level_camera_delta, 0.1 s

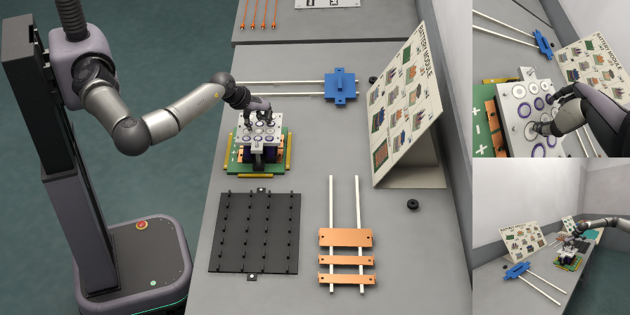R -43 1156 1420, 0 100 0, 93 0 37, 31, tips 12 10 105, 12 69 105, 6 38 53, -8 36 47. Base. Camera 1263, -6 67 74, 100 9 0

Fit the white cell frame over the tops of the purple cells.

R500500500500500500509t500493500i500507500m500499503r500499503 B500500500
